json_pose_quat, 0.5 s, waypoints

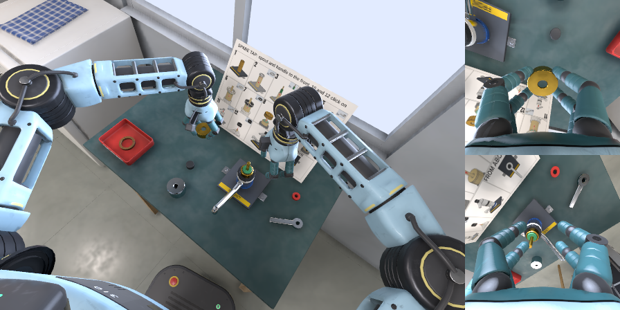R 516 -90 194, 0 1 -100, -83 -56 -1, 45, tips 19 -31 131, 19 31 131, -19 30 131, -19 -31 131. L 557 143 145, 0 -1 -100, -15 99 -1, 27, tips 19 22 130, 19 -22 131, -19 -21 131, -19 22 131. Base. Camera 193 -96 757, 46 17 -87, 43 -90 5
{"right": {"position": [0.516, -0.090, 0.194], "rotation": [0.005, -0.882, 0.471, 0.002], "gripper": 0.045, "thumb": [0.019, -0.031, 0.131], "index": [0.019, 0.031, 0.131], "middle": [-0.019, 0.030, 0.131], "ring": [-0.019, -0.031, 0.131]}, "left": {"position": [0.557, 0.143, 0.145], "rotation": [0.001, 0.075, -0.997, 0.004], "gripper": 0.027, "thumb": [0.019, 0.022, 0.130], "index": [0.019, -0.022, 0.131], "middle": [-0.019, -0.021, 0.131], "ring": [-0.019, 0.022, 0.131]}, "base": [0.000, 0.000, 0.000]}

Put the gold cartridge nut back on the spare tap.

{"right": {"position": [0.525, -0.192, 0.139], "rotation": [0.003, -0.997, -0.072, 0.002], "gripper": 0.046}, "left": {"position": [0.528, 0.037, 0.191], "rotation": [0.002, 0.071, -0.997, 0.003], "gripper": 0.013, "thumb": [0.019, 0.011, 0.127], "index": [0.019, -0.005, 0.125], "middle": [-0.019, -0.004, 0.125], "ring": [-0.019, 0.006, 0.125]}}
